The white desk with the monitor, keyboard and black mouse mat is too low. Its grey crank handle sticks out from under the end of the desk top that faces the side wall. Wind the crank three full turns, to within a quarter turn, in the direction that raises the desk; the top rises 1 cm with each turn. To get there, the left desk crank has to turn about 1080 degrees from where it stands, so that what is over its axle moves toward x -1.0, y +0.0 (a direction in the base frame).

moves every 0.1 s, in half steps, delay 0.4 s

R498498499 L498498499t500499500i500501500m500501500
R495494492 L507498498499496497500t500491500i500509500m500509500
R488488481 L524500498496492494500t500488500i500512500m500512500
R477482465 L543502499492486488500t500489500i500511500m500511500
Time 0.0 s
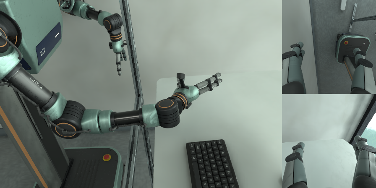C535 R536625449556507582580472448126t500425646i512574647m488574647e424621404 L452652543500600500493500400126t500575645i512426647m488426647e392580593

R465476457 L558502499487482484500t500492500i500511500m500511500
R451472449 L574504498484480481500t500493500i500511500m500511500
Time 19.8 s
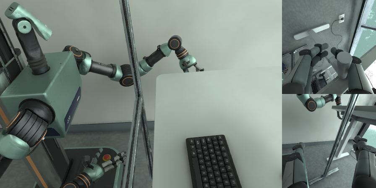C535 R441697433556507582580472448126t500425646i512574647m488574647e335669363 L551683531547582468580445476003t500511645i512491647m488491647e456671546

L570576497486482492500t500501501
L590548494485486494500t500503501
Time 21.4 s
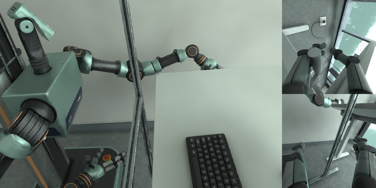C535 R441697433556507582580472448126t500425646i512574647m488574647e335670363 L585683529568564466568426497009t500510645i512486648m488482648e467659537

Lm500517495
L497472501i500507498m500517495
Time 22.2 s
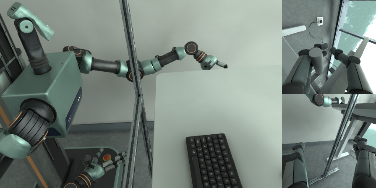C535 R441697433556507582580472448126t500425646i512574647m488574647e335669363 L586679529570563466565424496008t500513645i512490645m488487646e467658537

L491518501t500527500i500473501m500464501
L494508500t500527500i500478501m500473501
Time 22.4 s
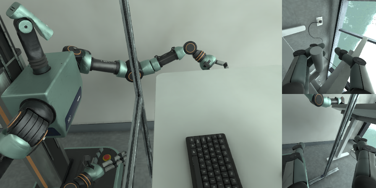C535 R441697433556507582580472448126t500425646i512574647m488574647e335669363 L584678529571562466565424495031t500528646i512478645m488481644e466659538

Lt500519499
L498500499t500509499i500490499m500490500
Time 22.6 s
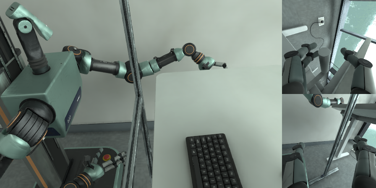C535 R441697433556507582580472448126t500425646i512574647m488574647e335670363 L583682529569564466566425495067t500544646i512457646m488464646e465661538

L496498499
L491492501500502500500
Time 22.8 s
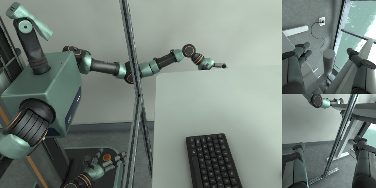C535 R441697433556507582580472448126t500425646i512574647m488574647e335670363 L582683529569564466567426495104t500561646i512440647m488440647e465662538

L482484502503502499500
L473474505503504499500i500499500
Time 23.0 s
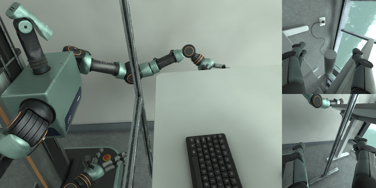C535 R441697433556507582580472448126t500425646i512574647m488574647e335670363 L582684529569564466567426495126t500574646i512430648m488431647e465663538

L466468506503504497500
L459460508505504498500
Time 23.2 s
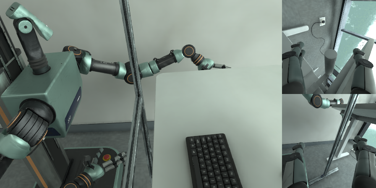C535 R441697433556507582580472448126t500425646i512574647m488574647e335670363 L582683529569564466567426495126t500575646i512427647m488426647e465663538

L450454513505506498500
L446448518506508496500
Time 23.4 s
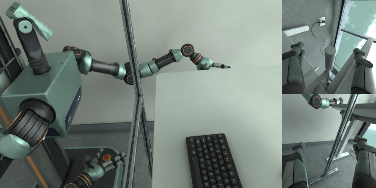C535 R441697433556507582580472448126t500425646i512574647m488574647e335670363 L580682529569564466567426494126t500575646i512427647m488426647e464664539

L442446523508508497500
L446448524508506497500
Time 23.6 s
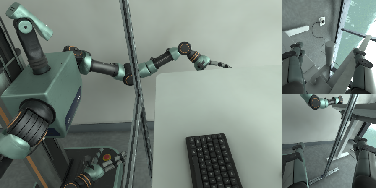C535 R441697433556507582580472448126t500425646i512574647m488574647e335670363 L576678530569564466566425492126t500575645i512426647m488426647e462666541

L451452526505506498500
L464464521503506499500
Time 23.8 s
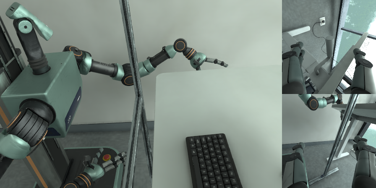C535 R441697433556507582580472448126t500425646i512574647m488574647e335670363 L571673532569564466565425489126t500575645i512426647m488426647e459668544

L475476516503504499500
L486486508
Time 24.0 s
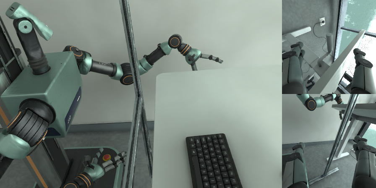C535 R441697433556507582580472448126t500425646i512574647m488574647e335670363 L564668534569564466563424485126t500575645i512426647m488426647e456670548

hold
hold
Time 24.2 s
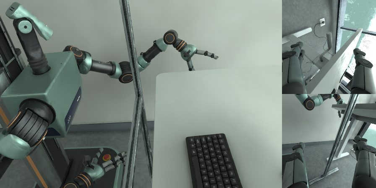C535 R441697433556507582580472448126t500425646i512574647m488574647e335670363 L560663537569564466562424482126t500575645i512426647m488426647e454669553

hold
hold
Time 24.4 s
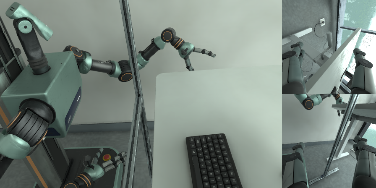C535 R441697433556507582580472448126t500425646i512574647m488574647e335670363 L558661538569564466562424481126t500575645i512426647m488426647e452669556

hold
hold
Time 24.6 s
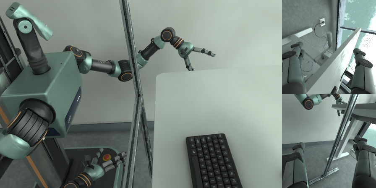C535 R441697433556507582580472448126t500425646i512574647m488574647e335670363 L558661538569564466562424481126t500575646i512426647m488426647e452669556

hold
hold
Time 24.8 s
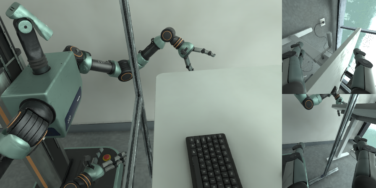C535 R441697433556507582580472448126t500425646i512574647m488574647e335670363 L558661538569564466562424481126t500575645i512426647m488426647e452669556

hold
hold
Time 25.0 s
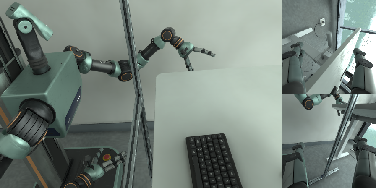C535 R441697433556507582580472448126t500425646i512574647m488574647e335670363 L558661538569564466562424481126t500575646i512426647m488426647e452669556

hold
hold
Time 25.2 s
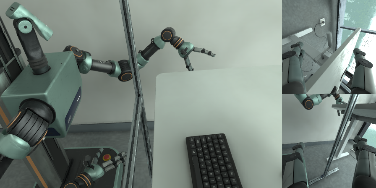C535 R441697433556507582580472448126t500425646i512574647m488574647e335670363 L558661538569564466562424481126t500575645i512426647m488426647e452669556

done
